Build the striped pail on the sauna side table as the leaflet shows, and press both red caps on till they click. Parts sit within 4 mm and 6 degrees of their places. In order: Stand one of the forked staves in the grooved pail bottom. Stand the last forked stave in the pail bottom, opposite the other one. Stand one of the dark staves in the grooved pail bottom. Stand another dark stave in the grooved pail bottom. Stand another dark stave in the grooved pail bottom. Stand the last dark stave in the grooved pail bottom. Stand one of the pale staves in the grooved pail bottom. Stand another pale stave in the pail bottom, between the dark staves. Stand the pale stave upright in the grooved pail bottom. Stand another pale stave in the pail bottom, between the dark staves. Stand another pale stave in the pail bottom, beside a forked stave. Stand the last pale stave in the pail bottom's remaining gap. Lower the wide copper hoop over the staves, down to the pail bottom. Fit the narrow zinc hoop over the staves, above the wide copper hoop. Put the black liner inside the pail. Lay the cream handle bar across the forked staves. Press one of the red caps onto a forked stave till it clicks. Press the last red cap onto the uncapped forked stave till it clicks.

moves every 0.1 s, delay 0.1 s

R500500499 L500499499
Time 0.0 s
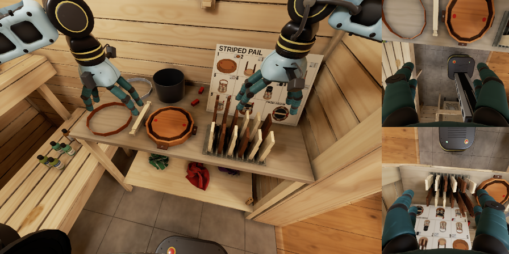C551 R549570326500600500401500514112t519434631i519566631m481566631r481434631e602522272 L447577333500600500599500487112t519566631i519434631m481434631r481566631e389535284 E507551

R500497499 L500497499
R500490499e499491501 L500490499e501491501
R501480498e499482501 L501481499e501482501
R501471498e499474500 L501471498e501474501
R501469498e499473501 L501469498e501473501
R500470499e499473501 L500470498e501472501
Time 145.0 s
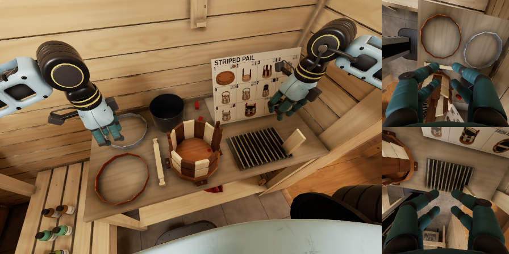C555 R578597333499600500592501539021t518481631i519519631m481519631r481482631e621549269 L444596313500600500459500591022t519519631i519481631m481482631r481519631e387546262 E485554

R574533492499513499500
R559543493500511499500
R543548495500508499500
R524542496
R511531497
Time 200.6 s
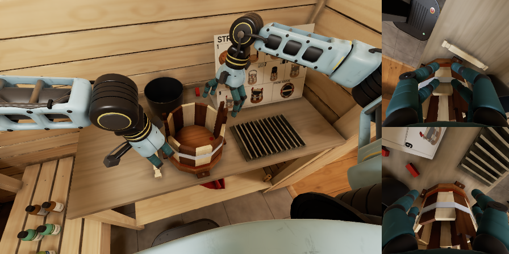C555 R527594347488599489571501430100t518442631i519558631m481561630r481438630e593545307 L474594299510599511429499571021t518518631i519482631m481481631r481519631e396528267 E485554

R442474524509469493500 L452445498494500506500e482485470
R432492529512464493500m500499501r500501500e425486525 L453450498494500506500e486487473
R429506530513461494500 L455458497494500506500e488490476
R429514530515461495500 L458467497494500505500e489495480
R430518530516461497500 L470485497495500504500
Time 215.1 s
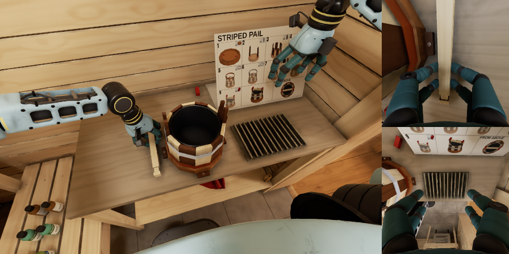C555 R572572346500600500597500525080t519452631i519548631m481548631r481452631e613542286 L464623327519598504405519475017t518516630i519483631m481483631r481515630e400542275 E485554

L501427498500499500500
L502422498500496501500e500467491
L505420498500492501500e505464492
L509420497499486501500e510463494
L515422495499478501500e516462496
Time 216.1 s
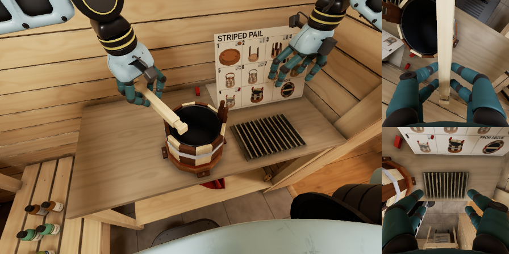C555 R572572346500600500597500525080t519452631i519548631m481548631r481452631e613542286 L478567324508599511444514418017t518516630i519483631m481483631r481515630e413512271 E485554

L537507491497443501500e545483507
L535510492497447500500e544489507
L531512492497452500500e539493506
L524514494498464499500
L516514495499475499500
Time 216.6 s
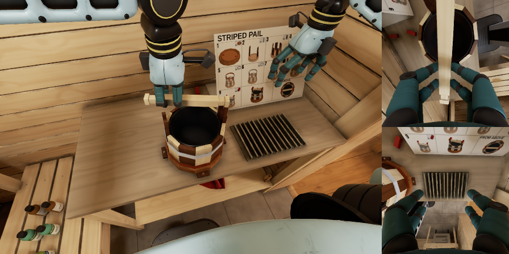C555 R572571346500600500597500525080t519452631i519548631m481548631r481452631e613542286 L491571321499600508509508401017t518516630i519483631m481483631r481515630e430507273 E485554

L507513497
L502509498
L499505498
hold
hold
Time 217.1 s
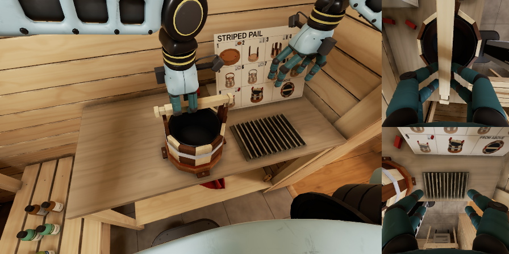C555 R572572346500600500597500525080t519452631i519548631m481548631r481452631e613542286 L494576321498600508525508404017t518516630i519483631m481483631r481515630e432508274 E485554

hold
hold
L501499499499500502500
L502500499499499504500
L502502499499499505500
L501505498499500504500
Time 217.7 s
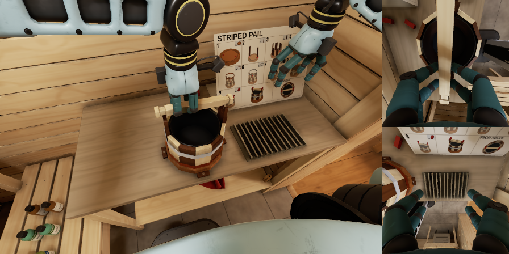C555 R572572346500600500597500525080t519452631i519548631m481548631r481452631e613542286 L495576321496600507525507404017t518516630i519483631m481483631r481515630e435508275 E485554

L501505499
L501504499
L501505499
L500507499501500499500
L499511498501500498500
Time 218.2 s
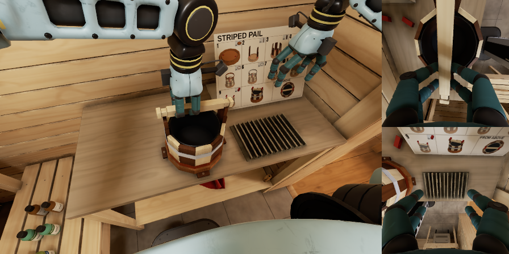C555 R572572346500600500597500525080t519452631i519548631m481548631r481452631e613542286 L495578321493600506525507403017t518515630i519483631m481483631r481515630e436509276 E485554

L497513498501500496500
L497515498501500496500
L497515498501500496500e494503501
L498514498
L498511498
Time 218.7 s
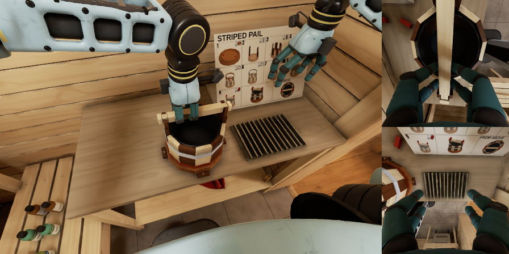C555 R572571346500600500597500525080t519452631i519548631m481548631r481452631e613542286 L495584321497600507525507404017t518516630i519483631m481483631r481515630e434510276 E485554

L499506499
hold
hold
Rt500506500i500493500m500494500r500505500 L499501499t500489496i500518493m500517493r500483493
Rt500512500i500487500m500488500r500511500 Lt500496499i500506498m500506498r500494498
Rt500512500m500488500r500511500 Lt500501500i500499500m500499500r500501500
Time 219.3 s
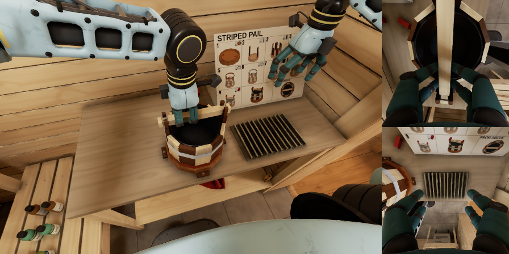C555 R572571346500600500597500525074t519455631i519545631m481546631r481454631e613542287 L495586321498600507525508404017t518516630i519483631m481483631r481516631e433511277 E485554

R498500499t500512500i500488500m500488500r500511500 L499500499t500503500i500497500m500497500r500503500
R493501501500502500500t500512500i500488500m500488500r500511500 L499495499t500505500i500495500m500495500r500505500
R485503505500504499500t500512500i500488500m500488500r500512500 L499487498t500510500i500490500m500490500r500510500
R470506511500509498500t500510500i500488500m500488500r500512500 L497473496i500492500m500492500
R455509517501514498500t500505500i500495500m500495500r500507500e475490530 L492462492i500495500m500495500r500506500
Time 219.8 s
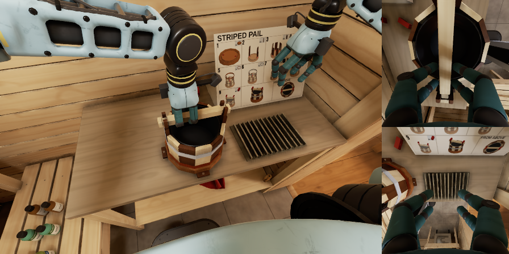C555 R569572347501600500597499523037t519474631i519527631m481528631r481471632e610541289 L495584321498600507525508404032t518524631i519476631m481475631r481523631e433510276 E485554

R440513522501519497500t500503500i500495500m500495500r500506500 L480457482499500500500
R431515526501522497500t500503499i500496499m500496499r500505499 L466460470498500499500e465480474
R425516528501523497500t500508498i500490497m500489497r500511497 L453471459e452483468
R423518529501524497500t500503499i500497499m500496499r500504499 L446482453497500499500e446488464
R423520528501524497500t500498501i500501501m500501501r500499501 L445493452496500500500e446496463
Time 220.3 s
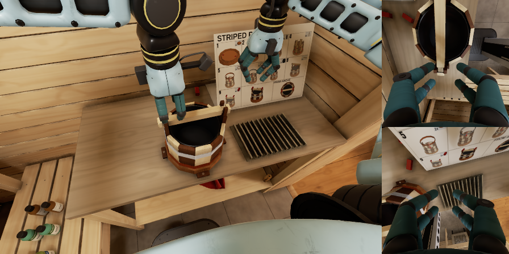C555 R544578358505600499600495494019t519483630i519518630m481518630r481482630e591537307 L483569311499600507525507403039t518528631i519473631m481472631r481527631e417502264 E485554

R426526527500523497500r500496501 L447499452496500500500
R433537525501521497500r500497501 L449502454496500500500
R443550522501518498500t500499500 L451503455496499500500
R459564515501513498500i500501500 L454503458e458515461
R475572509501508499500 L459504463496500501500e465515464
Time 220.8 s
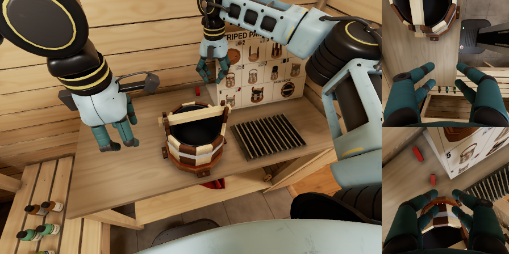C555 R516593370510599495593489464025t519479631i519520631m481520631r481479631e563542318 L462568292501600503525503403039t518528631i519473631m481472631r481527631e396506247 E485554

R489573503 L472507474497500501500
R497567501 L485509485
R501552500 L495508493
R502535500
R501518499
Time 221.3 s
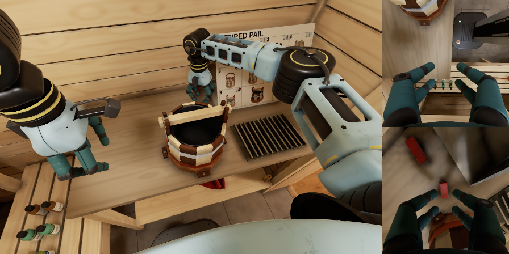C555 R512622372510599495591488460026t519479631i519521631m481521631r481479631e557554318 L452571284500600500526500403039t518528631i519473631m481472631r481527631e389509241 E485554

hold
hold
R501500499
hold
hold
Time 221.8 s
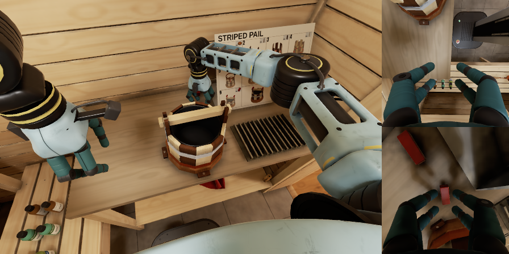C555 R512624372510599495591489460026t519479631i519521631m481521631r481479631e557555318 L452571284500600500526500403039t518528631i519473631m481472631r481527631e389509241 E485554

hold
hold
hold
R501499499 L501500499
R502499499
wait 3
R501502498500498500500
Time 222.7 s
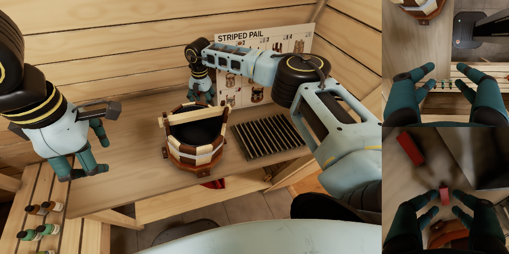C555 R512624372510599495591489460026t519479631i519521631m481521631r481479631e558555318 L452572284500600500526500403039t518528631i519473631m481472631r481527631e389509241 E485554

R501505498500495500500
R502510498500493500500
R502514498500493500500
R502515498
R501514498
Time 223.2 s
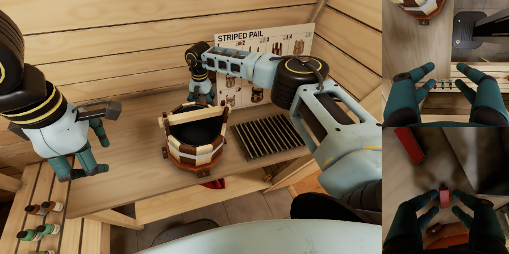C555 R513628371510599496594489467026t519479631i519521631m481521631r481479631e558557318 L452572284500600500526500403039t518528631i519473631m481472631r481527631e389509241 E485554

hold
hold
hold
R501500499t500505500i500495500m500495500r500505500
hold
Rt500505500i500495500m500495500r500505500
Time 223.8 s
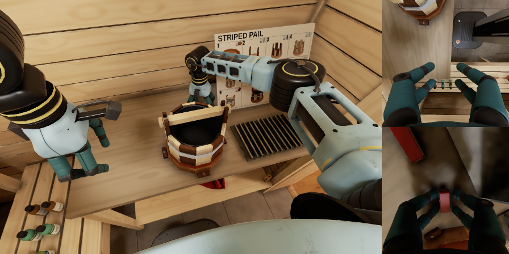C555 R513630371510599496594489467022t519481631i519519631m481519631r481481631e557558318 L452572284500600500526500403039t518528631i519473631m481472631r481527631e389509241 E485554

Rt500505500i500495500m500495500r500505500
Rt500503499i500495498m500494498r500506498
Rt500511495i500483492m500482492r500517492
Rt500518491i500472485m500472485r500527485
Rt500519490i500471484m500471483r500529484
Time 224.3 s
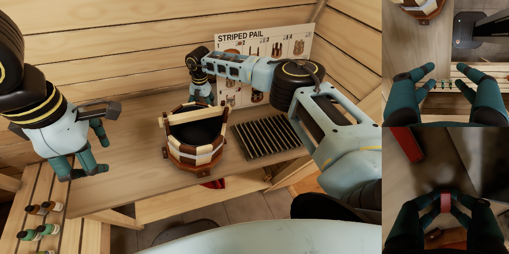C555 R513630371510599496594489467013t519486630i519515630m481515631r481485630e557558318 L452572284500600500526500403039t518528631i519473631m481472631r481527631e389509241 E485554

Ri500471484m500471483r500529484
R500493498
R500485498
R500470497501499501500
R499456494501498501500
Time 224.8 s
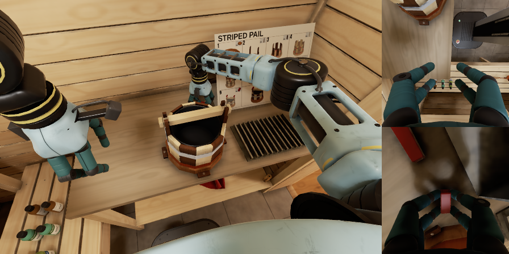C555 R513626371510599497594489467013t519486630i519515630m481514631r481485630e559556318 L452572284500600500526500403039t518528631i519473631m481472631r481527631e389509241 E485554

R495442486501495503500
R492434478501493504500
R488432468501490505500
R485434460500488506500
R482438453500485507500e519473494
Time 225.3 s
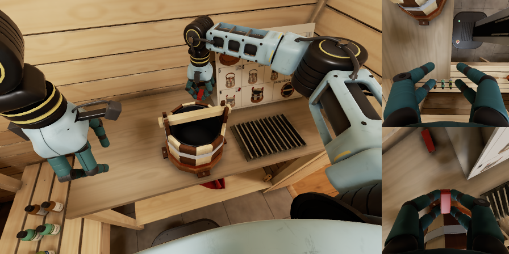C555 R508600362504600500597496478013t519486630i519515630m481514631r481485630e569544317 L452572284500600500526500403039t518528631i519473631m481472631r481527631e389509241 E485554

R480442449500484509500
R479446446500483509500
R478450443499482510500
R477453442498481510500
R477456441498481510500
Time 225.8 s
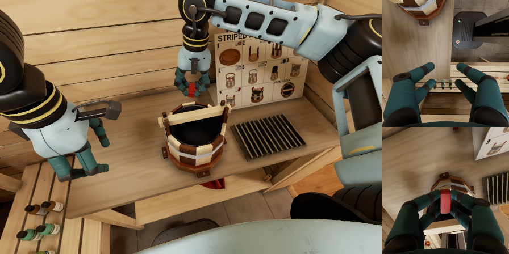C555 R499578340491600501600509502013t519486630i519515630m481514631r481485630e575536315 L452572284500600500526500403039t518528631i519473631m481472631r481527631e389509241 E485554

R477463443498481510500
R479473447497483509500
R484490459497487507500
R490505474497492505500
R495512487498496503500
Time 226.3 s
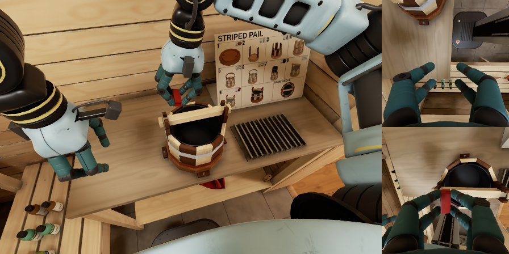C555 R490569320480598496595521524013t519486630i519515630m481514631r481485630e575534314 L452572284500600500526500403039t518528631i519473631m481472631r481527631e389509242 E485554

R498511495
hold
hold
hold
hold
hold
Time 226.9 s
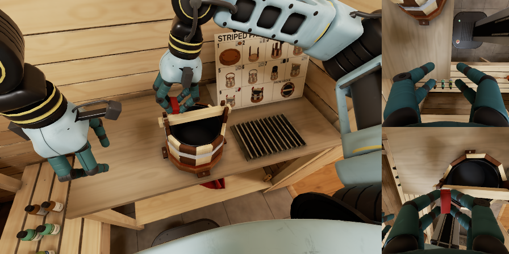C555 R490572320479598495594522524013t519486630i519515630m481514630r481485630e576536314 L452572284500600500526500403039t518528631i519473631m481472631r481527631e389509241 E485554

R496508498
R492515497
R489519497
R489517497
R491512497
R493507497t500517492m500471483
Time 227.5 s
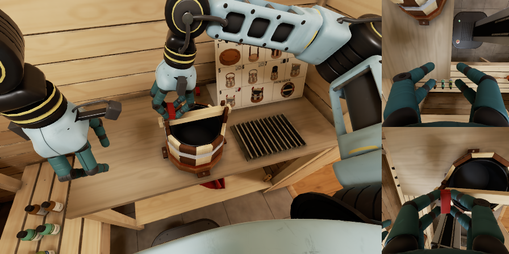C555 R486578319479598494595522525013t519486630i519515630m481514631r481485630e573538316 L452572284500600500526500403039t518528631i519473631m481472631r481527631e389509241 E485554

R494503497
R494501497
R495500497
R495500498
R497501498
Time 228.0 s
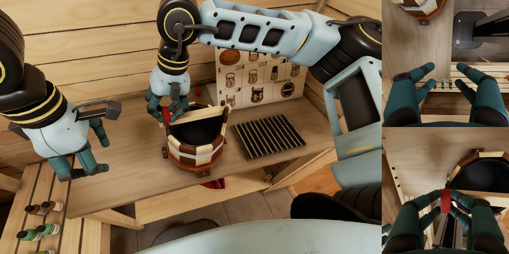C555 R484579318479598494594522524013t519486630i519515630m481514630r481485630e570538316 L452572284500600500526500403039t518528631i519473631m481472631r481527631e389509241 E485554

R499502498501500499500
R500502498502500494500
R499502498504500487500
R498501499505500483500
R498501499505500483500e468484500
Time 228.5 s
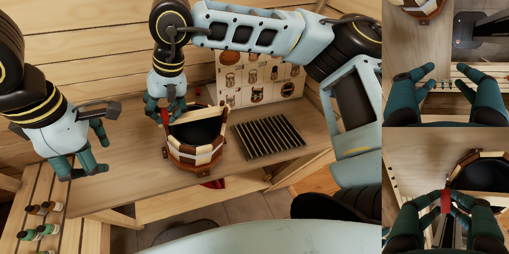C555 R483580318487599497596513525013t519486630i519515630m481514630r481485630e564536317 L452572284500600500526500403039t518528631i519473631m481472631r481527631e389509241 E485554

R499501499504500486500
R500500499503500491500
R501500498502500495500
R501499499
hold
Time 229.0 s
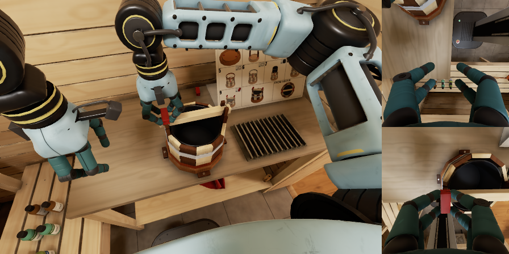C555 R483580318504600501597496525013t519486630i519515630m481514630r481485630e557532317 L452572284500600500526500403039t518528631i519473631m481472631r481527631e390509241 E485554

hold
hold
R501503499
R501506499
R501509499
R501511499
